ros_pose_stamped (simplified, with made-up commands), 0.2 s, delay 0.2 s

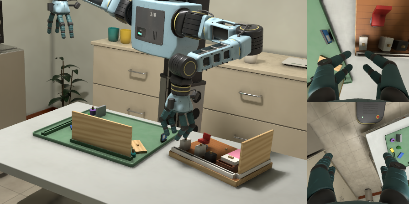R 431 -196 295, 0 0 -100, 0 100 0, 112, tips 19 -66 131, 19 66 131, -19 66 131, -19 -66 131. L 385 507 81, 1 -2 -100, -13 99 -2, 29, tips 19 23 131, 19 -23 131, -19 -21 130, -19 21 130. Base. Camera 1240 1401 577, -61 -73 -31, -78 63 6
right_pose: {position: {x: 0.4311, y: -0.1955, z: 0.2950}, orientation: {x: 0.000, y: -1.000, z: 0.001, w: 0.000}}
right_gripper: {position: 0.1117}
right_thumb: {thumb_x: 0.0186, thumb_y: -0.0659, thumb_z: 0.1312}
right_index: {index_x: 0.0186, index_y: 0.0657, index_z: 0.1312}
right_middle: {middle_x: -0.0186, middle_y: 0.0657, middle_z: 0.1312}
right_ring: {ring_x: -0.0186, ring_y: -0.0657, ring_z: 0.1312}
left_pose: {position: {x: 0.3852, y: 0.5065, z: 0.0812}, orientation: {x: -0.063, y: 0.998, z: -0.008, w: 0.002}}
left_gripper: {position: 0.0293}
left_thumb: {thumb_x: 0.0189, thumb_y: 0.0227, thumb_z: 0.1308}
left_index: {index_x: 0.0186, index_y: -0.0227, index_z: 0.1306}
left_middle: {middle_x: -0.0186, middle_y: -0.0207, middle_z: 0.1304}
left_ring: {ring_x: -0.0186, ring_y: 0.0206, ring_z: 0.1304}
base: {forward: 0.0000, left: 0.0000, turn_left: 0.000}

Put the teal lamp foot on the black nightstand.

right_pose: {position: {x: 0.4325, y: -0.1957, z: 0.2942}, orientation: {x: 0.000, y: -1.000, z: 0.000, w: 0.001}}
left_pose: {position: {x: 0.4806, y: 0.4497, z: 0.0752}, orientation: {x: -0.157, y: 0.988, z: -0.001, w: 0.000}}
left_gripper: {position: 0.0290}
left_thumb: {thumb_x: 0.0190, thumb_y: 0.0232, thumb_z: 0.1308}
left_index: {index_x: 0.0186, index_y: -0.0223, index_z: 0.1306}
left_middle: {middle_x: -0.0186, middle_y: -0.0217, middle_z: 0.1306}
left_ring: {ring_x: -0.0186, ring_y: 0.0221, ring_z: 0.1309}
